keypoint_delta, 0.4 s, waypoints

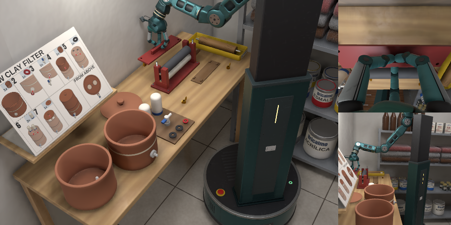R -111 1093 1671, 0 100 0, 90 0 43, 8, tips 0 -8 147, 8 4 147, -18 10 152. Base. Camera 2021, -4 68 73, 100 6 0

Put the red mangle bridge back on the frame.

R504477497510499502496499495t500510494i483491487m529483479 B500500500
